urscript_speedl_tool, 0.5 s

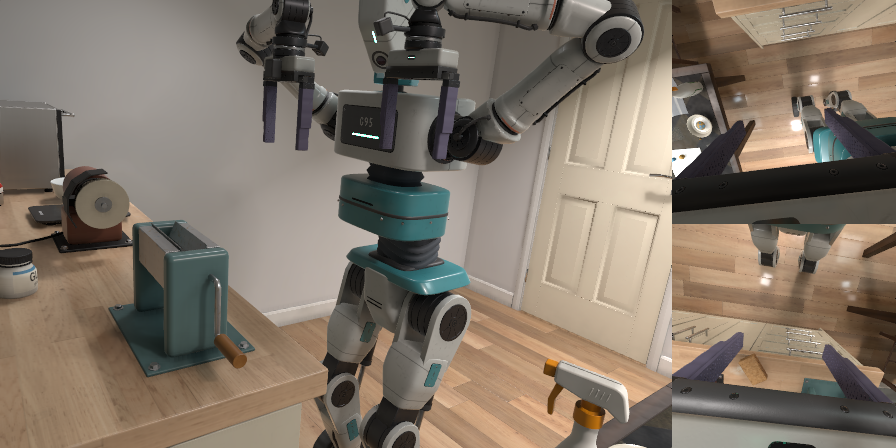R -100 93 1042, 0 100 0, 58 0 -82, 128. L 142 73 898, 0 100 0, -58 0 82, 128. Camera 1266, 2 25 97, 100 -8 0

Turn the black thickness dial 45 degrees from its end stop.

speedl(in_tool([-0.053, 0.009, 0.030, -0.30, -0.06, 0.21]), a=5) # right
rq_move(80) # right
speedl(in_tool([0.064, -0.022, 0.018, -0.07, 0.06, -0.33]), a=5) # left
rq_move(72) # left
